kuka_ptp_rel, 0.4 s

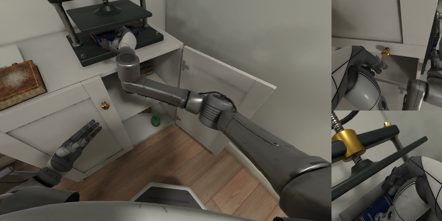R joints 65 -1 -62 73 -29 -58 148, 711 294 399, 56 80 -24, 82 -47 33, 44, tips 14 21 134, 25 81 135, 6 80 136, -11 81 131. L joints -47 12 15 134 -74 35 -129, 324 286 273, 62 -69 37, -73 -35 58, 104, tips 9 10 133, 25 -112 135, 7 -113 135, -11 -113 131. Torso joints 427. Camera 126 9 678, 60 6 -79, 10 -99 0

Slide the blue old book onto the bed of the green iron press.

R: PTP_REL {A1 -4.68, A2 4.27, A3 -0.49, A4 13.91, A5 0.17, A6 -6.82, A7 -4.88}
R: GRIP(54.4)
R: SET_thumb({thumb_x -0.9, thumb_y -6.7, thumb_z 0.0})
R: SET_index({index_x 0.0, index_y 5.6, index_z 0.0})
R: SET_middle({middle_x -0.1, middle_y 4.9, middle_z -1.5})
R: SET_ring({ring_x 0.0, ring_y 6.5, ring_z 0.0})
L: PTP_REL {A1 -0.03, A2 -0.09, A3 -0.02, A4 -0.04, A5 0.05, A6 0.06, A7 -0.15}
